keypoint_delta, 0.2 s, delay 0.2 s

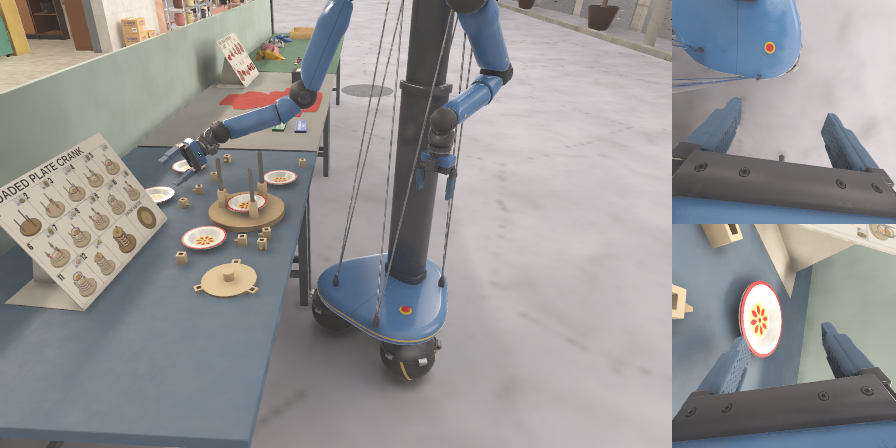R -536 605 1378, -61 37 -70, -25 -93 -28, 84. L 316 618 1287, 0 100 0, 73 0 -68, 94. Base. Camera 681, 1 50 87, 100 -1 0

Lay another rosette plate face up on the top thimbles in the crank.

R495521494 L500500500 B500500500
